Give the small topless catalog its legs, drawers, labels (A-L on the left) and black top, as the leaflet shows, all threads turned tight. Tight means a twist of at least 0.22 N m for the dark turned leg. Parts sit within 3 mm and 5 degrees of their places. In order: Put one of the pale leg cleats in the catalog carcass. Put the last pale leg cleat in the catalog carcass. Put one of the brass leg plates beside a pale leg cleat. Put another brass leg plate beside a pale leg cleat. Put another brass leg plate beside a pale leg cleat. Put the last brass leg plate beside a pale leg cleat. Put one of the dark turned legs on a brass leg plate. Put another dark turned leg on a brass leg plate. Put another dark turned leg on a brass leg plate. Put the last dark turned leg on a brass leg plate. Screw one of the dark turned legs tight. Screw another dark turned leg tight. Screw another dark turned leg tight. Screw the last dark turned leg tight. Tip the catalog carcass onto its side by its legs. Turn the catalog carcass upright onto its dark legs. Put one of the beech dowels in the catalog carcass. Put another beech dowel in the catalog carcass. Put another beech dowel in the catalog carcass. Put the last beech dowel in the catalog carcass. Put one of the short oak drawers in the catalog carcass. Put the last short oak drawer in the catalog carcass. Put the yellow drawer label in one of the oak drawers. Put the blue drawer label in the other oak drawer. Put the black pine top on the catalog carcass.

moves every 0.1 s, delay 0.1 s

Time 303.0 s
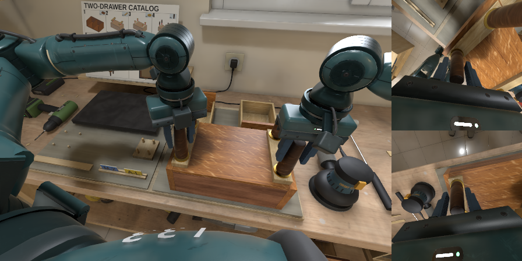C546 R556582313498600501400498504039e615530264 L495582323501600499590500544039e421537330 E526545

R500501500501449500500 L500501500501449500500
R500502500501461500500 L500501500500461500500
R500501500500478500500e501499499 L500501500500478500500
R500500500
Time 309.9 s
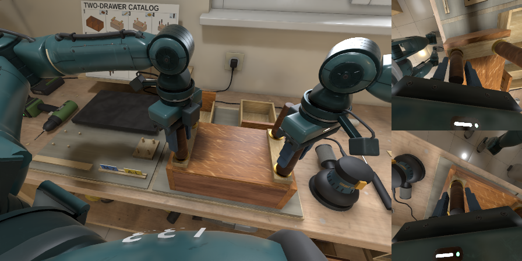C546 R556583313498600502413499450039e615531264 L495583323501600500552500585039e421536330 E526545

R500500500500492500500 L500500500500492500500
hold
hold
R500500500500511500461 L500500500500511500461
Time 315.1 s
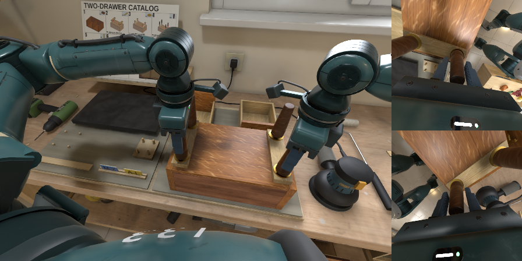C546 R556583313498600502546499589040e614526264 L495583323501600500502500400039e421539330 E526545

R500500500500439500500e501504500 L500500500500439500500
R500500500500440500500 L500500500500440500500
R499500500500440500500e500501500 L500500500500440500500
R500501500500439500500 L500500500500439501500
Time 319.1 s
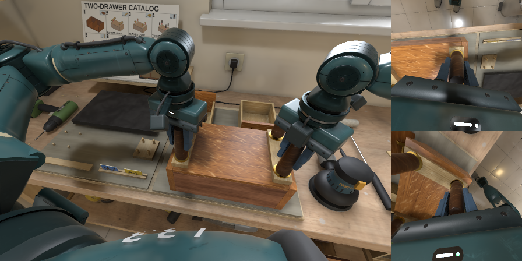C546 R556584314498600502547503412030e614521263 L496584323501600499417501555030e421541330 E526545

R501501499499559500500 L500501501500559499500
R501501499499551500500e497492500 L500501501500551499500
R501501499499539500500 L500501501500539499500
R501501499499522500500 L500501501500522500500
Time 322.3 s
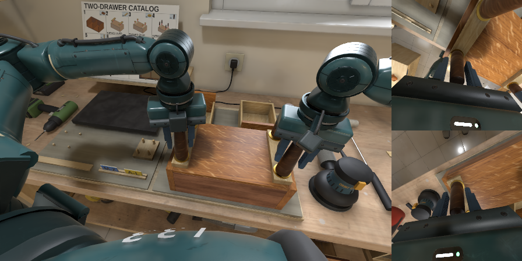C546 R557584313498600502404498527039e615530264 L495584323501600500597499522039e421538330 E526545

R500500500500441500500 L500500500500441500500
R500500500500449500500 L500499500501449500500
R500500500501461500500 L500500500500461500500
R500500500500478500500 L500500500500478500500
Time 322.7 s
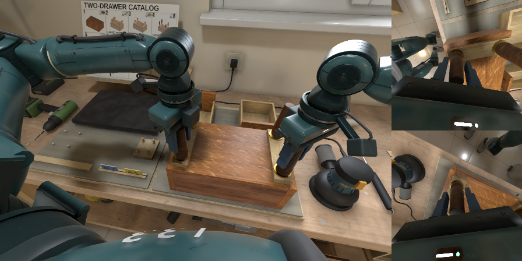C546 R557584313498600501413499450039e615531264 L496583323501600500552500585039e421536330 E526545

R500500500500492500500 L500500500500492500500
hold
hold
R500500500500511500461 L500500500500511500461
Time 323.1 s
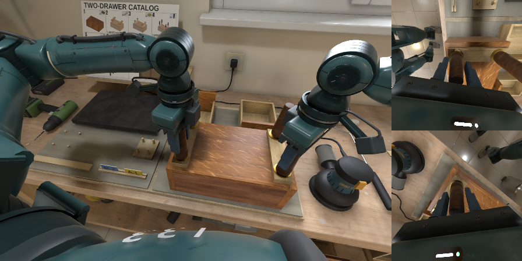C546 R556584313498600502421500439039e615532264 L495583323501600500541500591039e421537330 E526545

R500500500500524500500e500497500 L500500500500524500500
R500500500500539500500 L500500500500539500500
R500500500500551500500e500494499 L500501499500551500500
R500500500499558500500 L500501500500557500500
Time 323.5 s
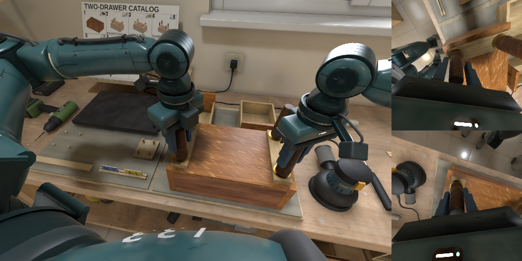C546 R556584313498600502403499477031e615532264 L496584323501600500575500566039e421537330 E526545

R500500500499559500500 L500500500500559500500e500500500
R500500500500559500500 L500499500499559500500
R500500500500559500500 L499499499499559500500
R501500500500559500500e500496499 L499499499500559500500
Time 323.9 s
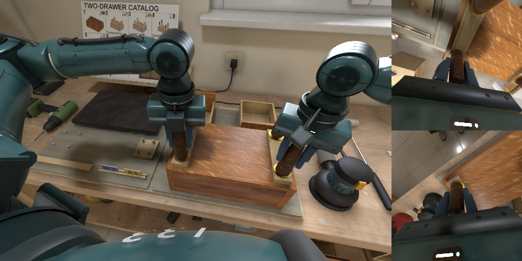C546 R556584313498600501419497559031e615530264 L496584323501600500599499487030e421538330 E526545

R501500500500559500500 L499499500500559500500
R501500500499559500500 L499499500500558500500e499499500
R501500500499559500500 L498499500500558500500
R501500499499559499500e499494500 L498499500500559500500
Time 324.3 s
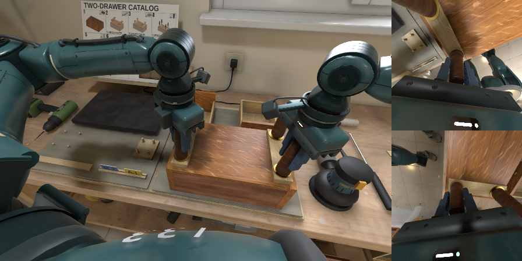C546 R556584313497600502492498600031e615529264 L496584323501600500555500416030e421539330 E526545

R501500499499559499500 L498499500500559500500
R501500499498559499500 L498499500500559501500
R501500499498559500500e498492500 L498499501500559501500
R501500499499559500500 L498499501500559501500e499498500
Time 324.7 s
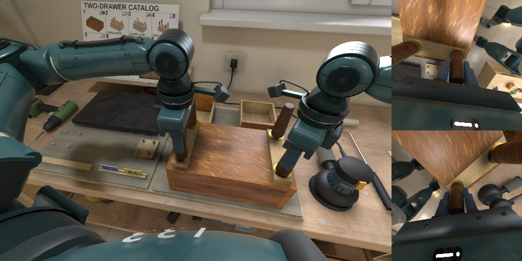C546 R556584314498600502570500571031e615527264 L496584323501600500472500404030e421539330 E526545

R501500499499559500500 L499499501500559500500
R501499499499558501500 L499499500500559500500
R500499499499558501500 L500500500500560500500
R500499499499559501500 L500500499500561500500
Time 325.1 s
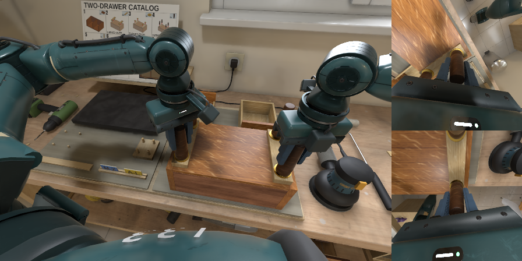C546 R556584313499600502600502494031e614524263 L496584323501600500410501457030e421539330 E526545

R500499499499560501500e499492499 L500500499500561500500e499500501
R501500499500560500500 L499501499500561500500
R501500500499560499500 L499501499500560500500
R501500500499561500500e498492499 L499501499499561500500
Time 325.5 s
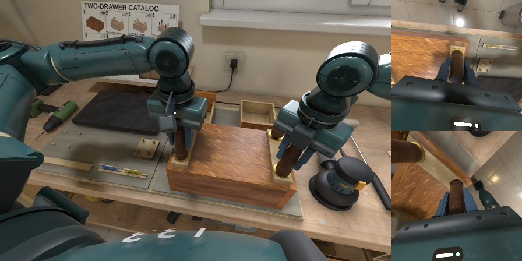C546 R556584313498600502561503421031e614521263 L496583323502600500409501541030e421540330 E526545

R501501499499559500500 L499501500499558500500
R500501499499548499500 L499502500500548500500e501500500
R501501499499535499500 L499502500500535500500
R501501499500521500500 L499502501500521500500
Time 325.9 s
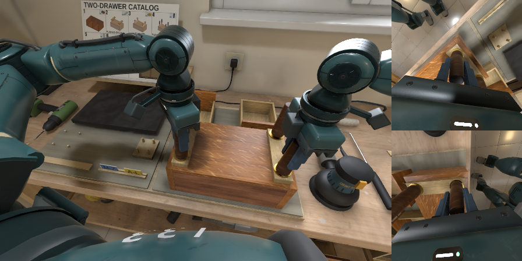C545 R556582314498600502491502400030e613518263 L496582323501600499460501592030e421540330 E526545

R500501499500511500500 L500502501500512500500
R500501499499506500500 L499502501500507501500
R500501499499504500500
L499501501500502500500
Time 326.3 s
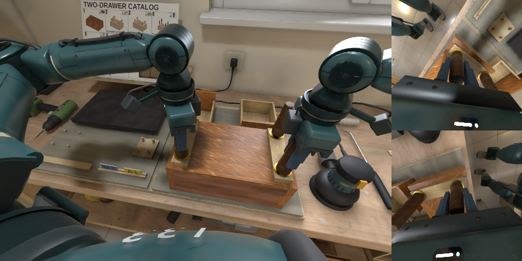C546 R556582314498600502477502403030e613517263 L496582323501600499475501597030e421540330 E526545

hold
hold
R500502499499502500515 L499501501500501500514
hold
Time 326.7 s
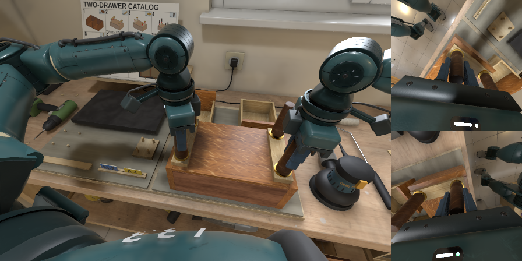C546 R556582314498600502477502403030e613517263 L496582323501600499475501597030e421540330 E526545

L500501500
hold
hold
hold
R499495501 L500496500
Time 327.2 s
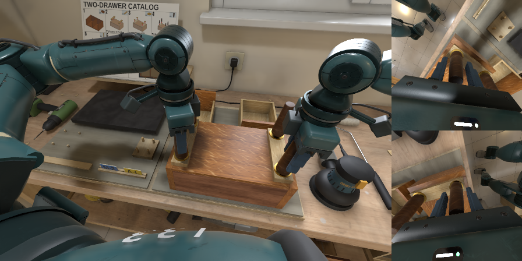C546 R557583313498600502475501403045e613517263 L495583323501600499476501597044e421540330 E526545

R500488500e499491499 L500489500
R500478500 L500478500
R500468500 L500467500
R500462500 L500463500
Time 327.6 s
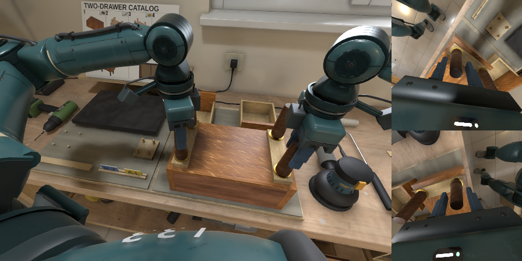C546 R556577313498600502475501403045e613515262 L495577323501600499476501597044e421539330 E526545

R500463500 L500464500
R500471500 L500472500
R500481501 L500482500
R500491500 L500491500
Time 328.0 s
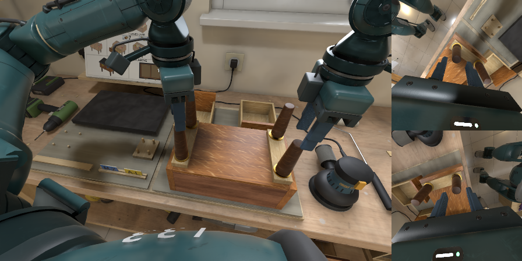C546 R557563313498600502475501403045e612510260 L495563323501600499476501597044e424533331 E526545

R500497500 L500496500
hold
hold
hold
B497499505
